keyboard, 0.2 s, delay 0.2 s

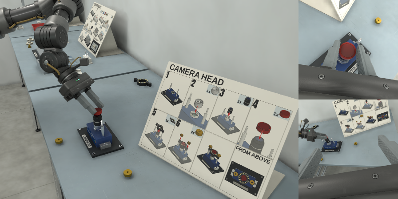R -317 241 427, 70 30 65, 67 6 -74, 110. L -176 468 857, 67 67 -33, -45 0 -89, 32. Camera 1414, 0 45 89, 100 0 0

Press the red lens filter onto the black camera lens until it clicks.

L> f5 x32
